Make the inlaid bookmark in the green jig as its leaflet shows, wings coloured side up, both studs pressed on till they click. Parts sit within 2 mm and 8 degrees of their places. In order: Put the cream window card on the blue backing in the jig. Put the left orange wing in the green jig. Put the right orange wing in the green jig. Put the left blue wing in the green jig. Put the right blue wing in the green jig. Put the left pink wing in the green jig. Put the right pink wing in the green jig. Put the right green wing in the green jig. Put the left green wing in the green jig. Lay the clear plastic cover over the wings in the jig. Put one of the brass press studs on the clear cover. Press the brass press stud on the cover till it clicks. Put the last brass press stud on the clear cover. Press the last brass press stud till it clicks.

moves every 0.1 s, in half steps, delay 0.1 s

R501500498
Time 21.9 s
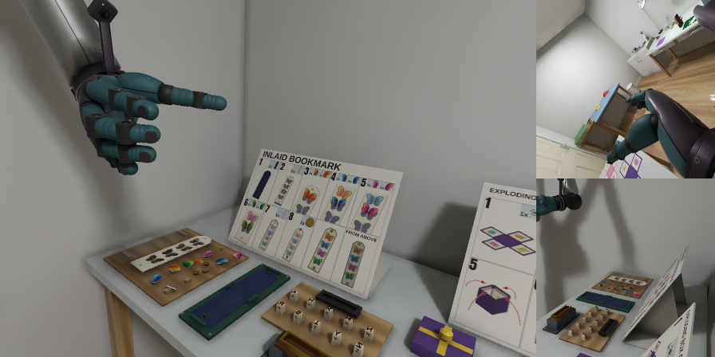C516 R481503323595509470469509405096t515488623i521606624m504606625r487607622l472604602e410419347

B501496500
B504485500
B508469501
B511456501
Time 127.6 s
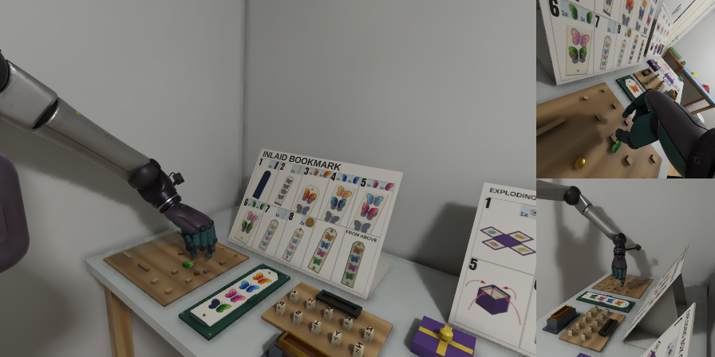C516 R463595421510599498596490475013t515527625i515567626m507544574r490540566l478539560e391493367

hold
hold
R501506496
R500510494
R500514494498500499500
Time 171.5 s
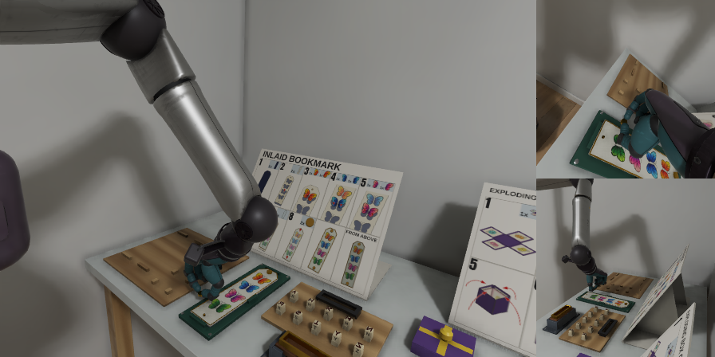C516 R472599381496600504424494565002t517534606i518557608m507545564r490542558l479541552e450476374

R518510462e513518498
hold
hold
hold
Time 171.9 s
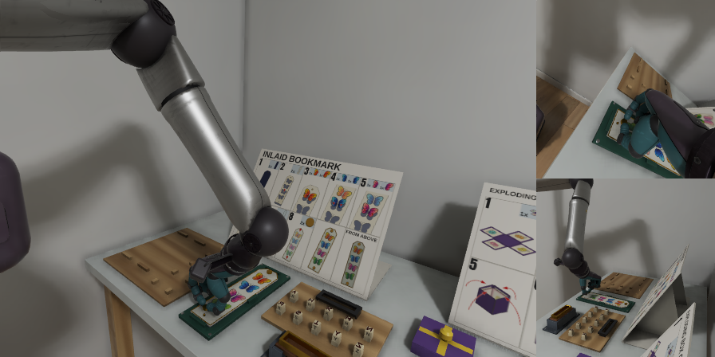C516 R474600377496600504424495565002t517534606i518557608m507545564r490542558l479541552e452478374

hold
R498502493
R495506488
R495508488
R497508491
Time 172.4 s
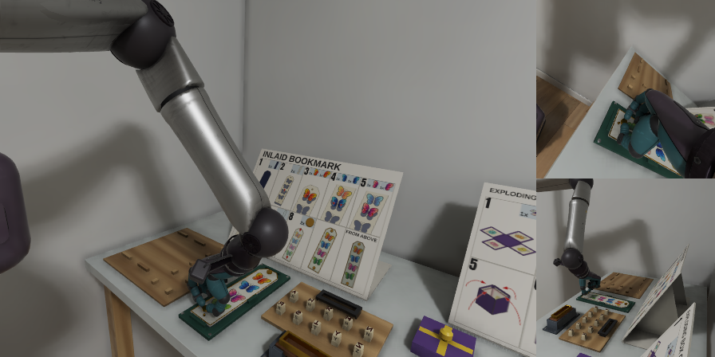C516 R474601376496600503424495565002t517534606i518557608m507545564r490542558l479541552e452479374

R499508496
R499508498t500502499i501497499
R501506498t500501500i500499500
Rt500499500i500501500
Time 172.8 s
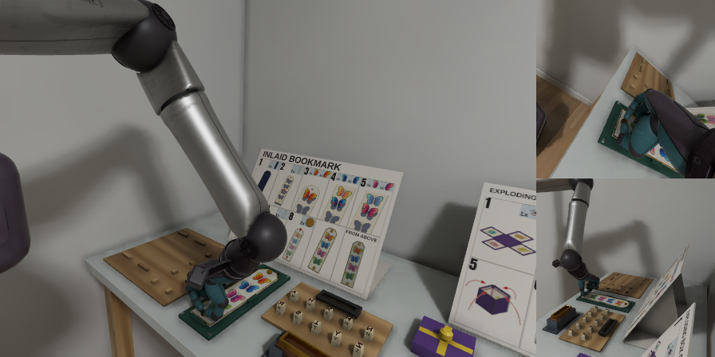C516 R474602375496600503424495565002t517534606i518557608m507545564r490542558l479541552e452480374

Rt500496501i499503500
Rt500496500i499504500
hold
Rt500501500i500503500m500499504r500500502l500499502
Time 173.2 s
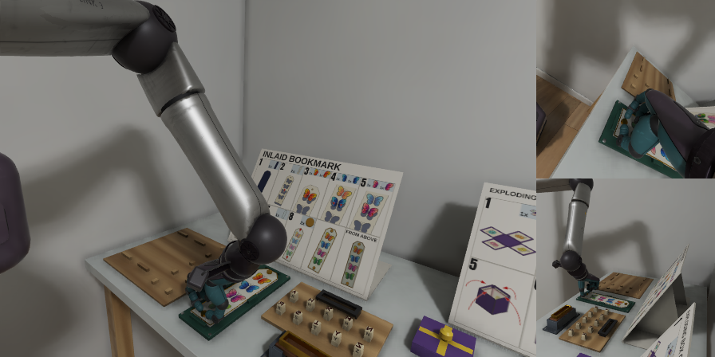C516 R474603375496600503424495565006t517531607i518560608m507545564r490542558l479541552e453480374

Rt500501500m500499507l501497503
Rm500499507r500499506l500498505
Rm500500505
Rm500500503r500499505l500500503
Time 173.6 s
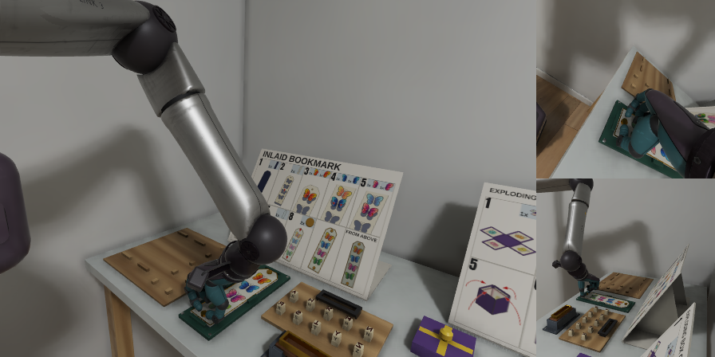C516 R474603375496600503424495565007t517531606i518563608m507543571r490541561l479539555e453480374

Rr500500502
Rr500500502l500500502
hold
hold
R501490498505500506500
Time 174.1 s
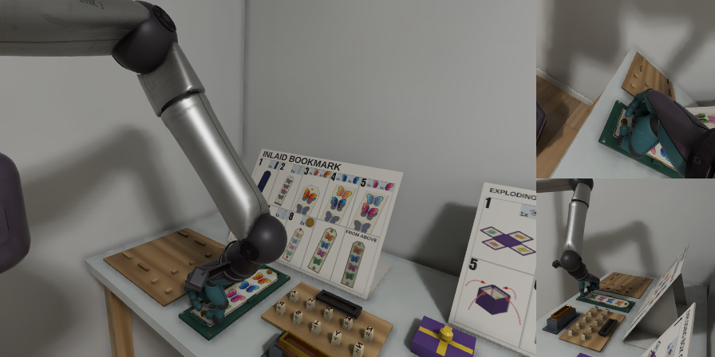C516 R474603375496600503424495565007t517531606i518563608m507543574r490541566l478539559e453480374

R498484499511500512500
R487480509519500520500
R472482516523500526500
R463484524527500529500
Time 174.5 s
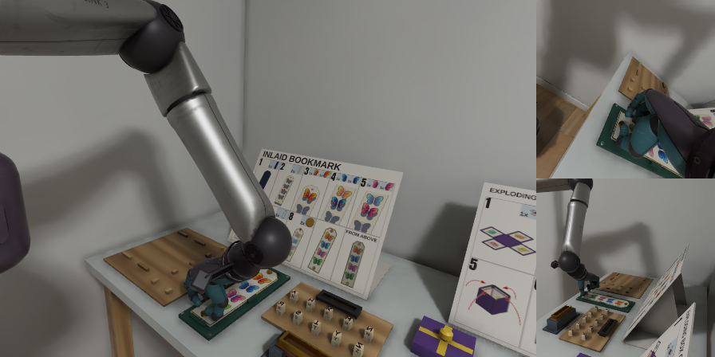C516 R472600377487599511425483564007t517531606i518563608m507543574r490541566l478539559e457480372

R461488526527500529500
R471496518518500522500
R484506510
R493514504
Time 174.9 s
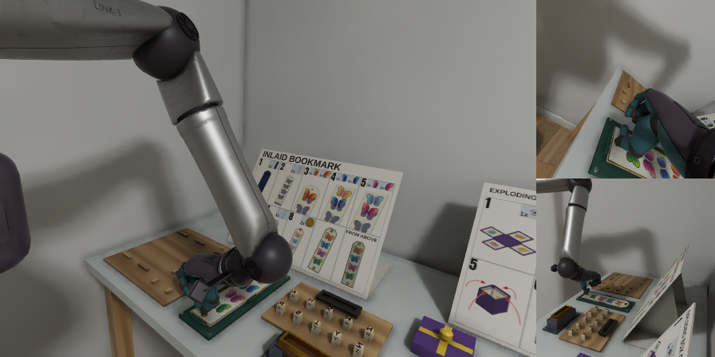C516 R467599380475595521428467561007t517531606i518563608m507543574r490541566l478539559e462483371

R498518499
R498518499
R498520499
hold
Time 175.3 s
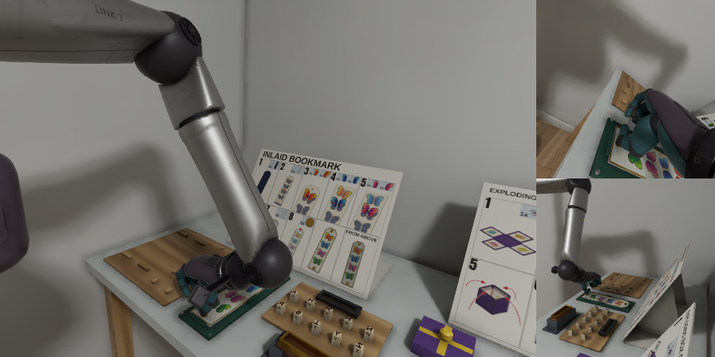C516 R466600381474594522428466561006t517532606i518563608m507543574r490541566l478539559e463484370

Rl501500500
R499502498
R497494497t500498502
R497486497
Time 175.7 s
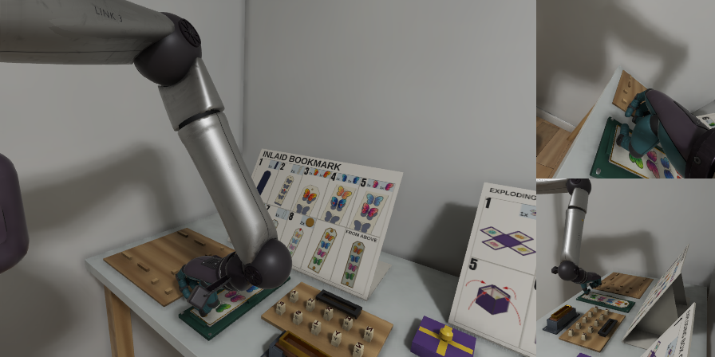C516 R466600381475594521428467561006t517532606i518563608m507543574r490541566l479539560e462484370

R499482498
R501482498
Rt500500499
hold
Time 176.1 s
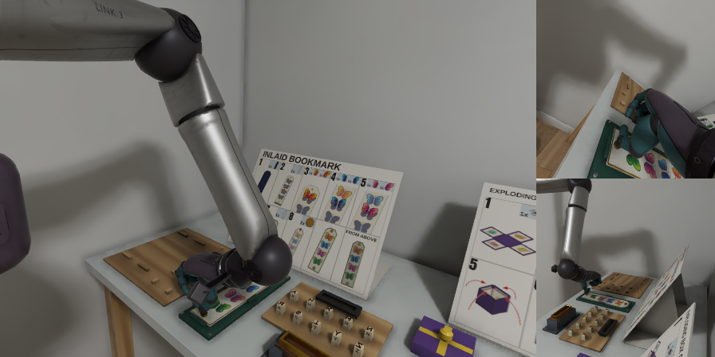C516 R466598381474594522429466561007t517531607i518563608m507543574r490541566l479539560e462483370

hold
hold
R499494498
R499486498
R497474497503500497500
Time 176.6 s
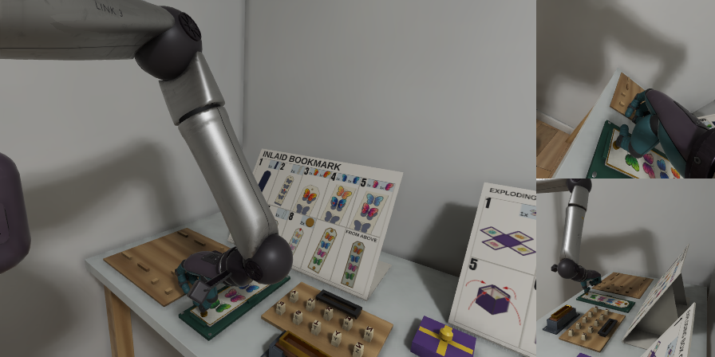C516 R466598381474594522429466561007t517531606i518563608m507543574r490541566l479539560e462483370

R495462494507500492500t500494500i499506499
R493454489512502483500t499485501i498515499
R488448484518506476500t497487501
R485448481522508469500t498491501
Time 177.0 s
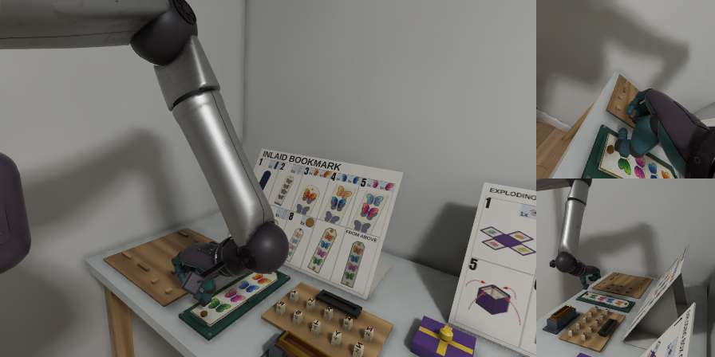C516 R465591380481594527427468560025t516519607i516575608m507543574r490541566l479539560e460475371

R482448478525508466500t500497500e463446503
R482450478528508463500
R480450475529508461500
R482450476529508461500
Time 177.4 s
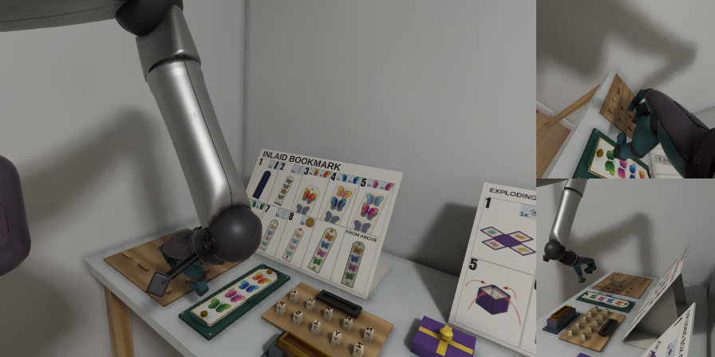C516 R464584378498592540424473559029t516516607i516578607m507543574r490541566l479539560e456468371

R482450476527508460500
R482450476527508460500
R482452478527508460500
R480452477529508461500
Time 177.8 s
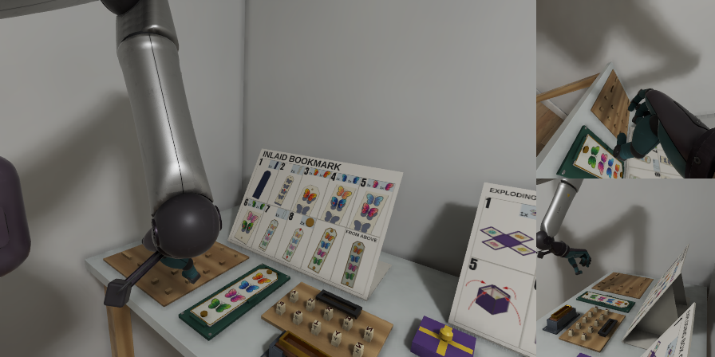C516 R461575374522581554422482559029t516516607i516578607m507543574r490541566l479539560e450462371

R482452478529510461500
R484454478528510463500
R486458479526508464500
R489466482520506470500
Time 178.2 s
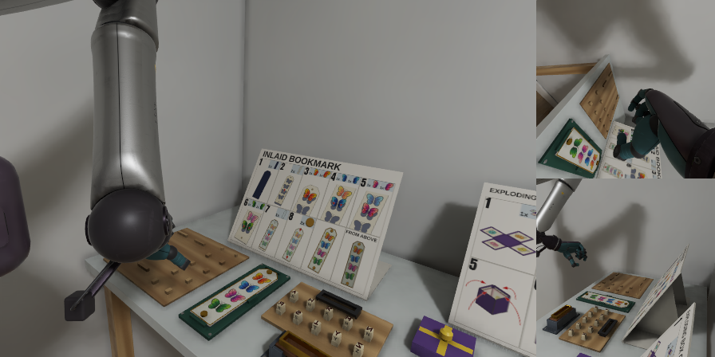C516 R459568372538568563422488561029t516516607i516578607m507543574r490541566l479539560e448462372

R494474486515504479500
R497486491508502488500
hold
hold
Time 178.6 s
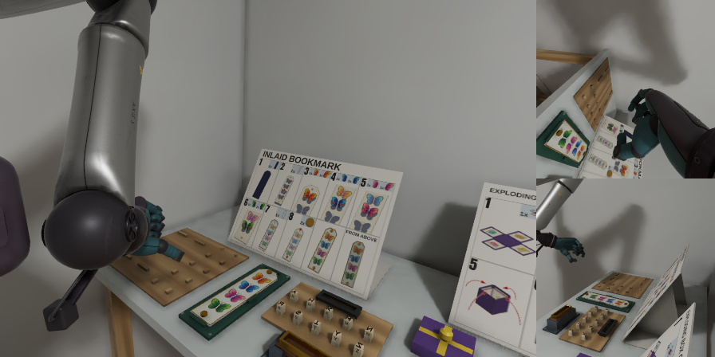C516 R458563370547558566422493562029t516516607i516578607m507543574r490541566l479539560e446464373

R499498498
hold
hold
hold
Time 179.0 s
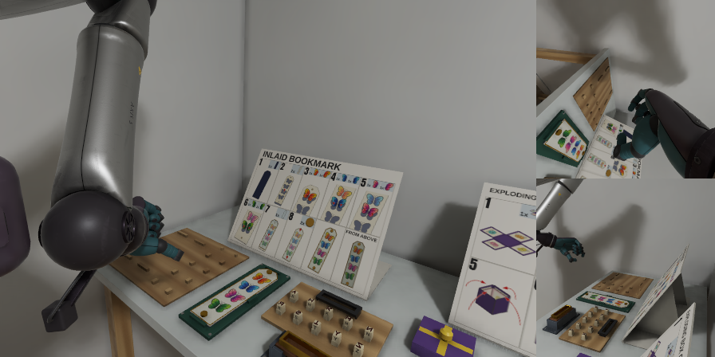C516 R458563370548557567422493562029t516516607i516578607m507543574r490541566l479539560e446464373

hold
hold
hold
hold
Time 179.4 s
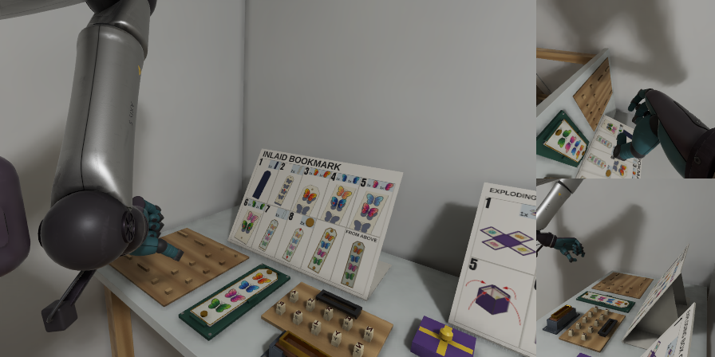C516 R458563370548558567422493562029t516516607i516578607m507543574r490541566l479539560e446464373

done
